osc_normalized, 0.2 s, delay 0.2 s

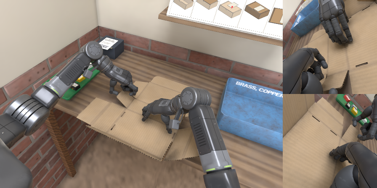R 605 -69 15, 7 2 -100, 17 98 3, 96, tips 15 -10 124, 21 102 126, 4 100 125, -13 102 121, -28 101 104. L 673 101 42, 3 -11 -99, -20 97 -11, 29, tips 16 -16 107, 16 -77 107, 6 -44 74, -10 -40 66, -22 -39 60. Base. Camera 124 -168 614, 69 24 -68, 37 -93 4

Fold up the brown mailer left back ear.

[0.000, 0.000, 0.000, 0.000, 0.000, 0.000, -0.91, -0.003, 0.007, 0.003, 0.000, 0.000, 0.000, 0.000, 0.000, 0.000, 0.000, 0.000, 0.000, 0.000, 0.000, 0.000, -0.007, -0.100, 0.054, -0.091, -0.021, 0.011, 0.45, -0.003, 0.002, -0.006, 0.000, 0.000, 0.000, 0.000, 0.000, 0.000, 0.000, 0.000, 0.000, 0.000, 0.000, 0.000, 0.000, 0.000, 0.000]
